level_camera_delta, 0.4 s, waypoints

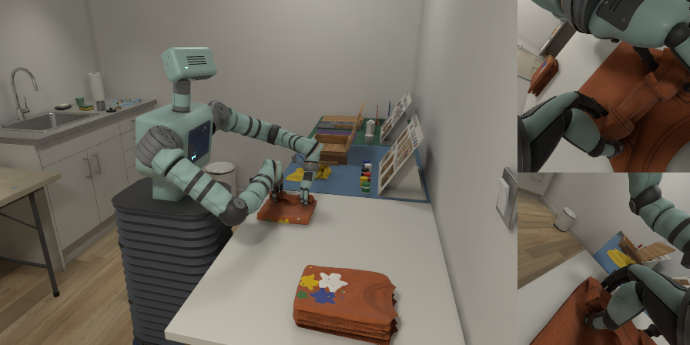R 56 653 1456, 4 99 17, 29 -17 94, 44, tips 13 11 104, 18 68 105, 3 68 105. L 168 653 1413, 5 99 16, 29 -17 94, 44, tips 13 -11 105, 18 -68 105, 3 -67 105. Base. Camera 690, -1 35 94, 100 3 0

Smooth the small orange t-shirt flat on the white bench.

R512501543500500499499t500499500i500500500m500500500 L515501547500500499499t500500500i500500500m500499500 B500500500
